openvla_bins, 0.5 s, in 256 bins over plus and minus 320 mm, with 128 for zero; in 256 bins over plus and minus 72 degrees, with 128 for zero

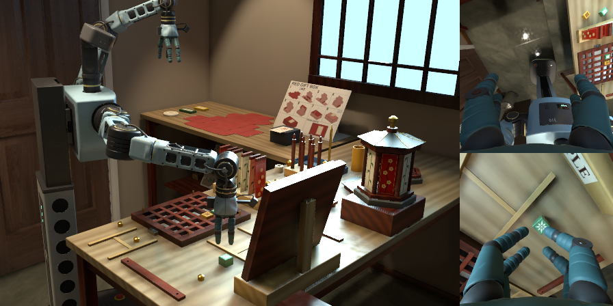R -15 244 1472, -2 95 31, -3 31 -95, 22, tips 19 -19 131, 19 19 131, -19 18 131, -19 -19 131. L -251 -395 2085, -2 95 30, 45 28 -85, 112, tips 19 66 131, 19 -66 131, -19 -66 131, -19 66 131. Base. Camera 765, 2 -95 -30

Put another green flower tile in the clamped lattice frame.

128 131 127 128 129 128 49 128 128 128 128 128 128 128 128 128 128 128 128 128 128 128 128 128 128 255 128 128 128 128 128 128 128 128 128 128 128 128 128 128 128
